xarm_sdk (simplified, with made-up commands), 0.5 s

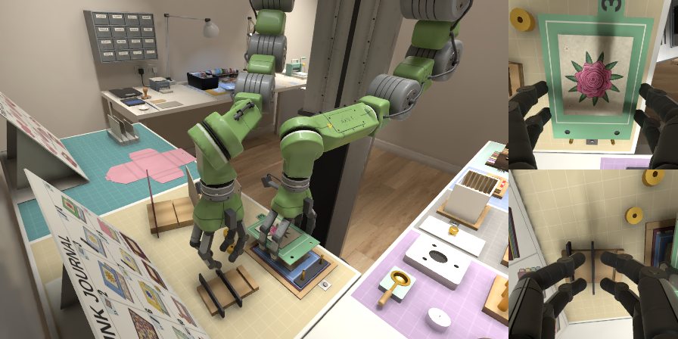R 567 -35 77, 2 4 -100, -91 41 0, 17, tips 18 -16 146, 18 17 147, -18 16 146, -18 -17 147. L 423 54 53, 0 0 -100, -95 30 0, 105, tips 18 61 147, 18 -60 147, -18 -60 147, -18 60 147. Base. Camera 902 216 518, -76 -42 -49, -50 86 5
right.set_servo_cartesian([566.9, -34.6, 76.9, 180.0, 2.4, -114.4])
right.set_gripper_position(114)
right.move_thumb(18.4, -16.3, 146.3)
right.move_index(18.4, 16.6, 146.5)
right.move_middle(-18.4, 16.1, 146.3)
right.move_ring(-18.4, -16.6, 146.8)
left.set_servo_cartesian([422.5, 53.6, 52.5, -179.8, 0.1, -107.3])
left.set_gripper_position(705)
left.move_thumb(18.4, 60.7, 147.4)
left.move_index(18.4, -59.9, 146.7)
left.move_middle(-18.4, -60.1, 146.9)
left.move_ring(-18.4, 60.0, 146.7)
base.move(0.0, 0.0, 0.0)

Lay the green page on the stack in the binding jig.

right.set_servo_cartesian([567.1, -35.7, 69.7, 180.0, 2.4, -114.5])
right.set_gripper_position(113)
right.move_thumb(18.4, -15.8, 146.2)
right.move_index(18.4, 16.7, 146.2)
right.move_middle(-18.4, 16.2, 146.3)
right.move_ring(-18.4, -16.7, 146.9)
left.set_servo_cartesian([424.9, 61.0, 52.2, -180.2, -0.1, -107.3])
left.set_gripper_position(604)
left.move_thumb(18.4, 57.7, 147.9)
left.move_index(18.4, -52.4, 147.7)
left.move_middle(-18.4, -53.6, 147.9)
left.move_ring(-18.4, 51.1, 148.3)
base.move(-0.1, 0.0, 0.0)
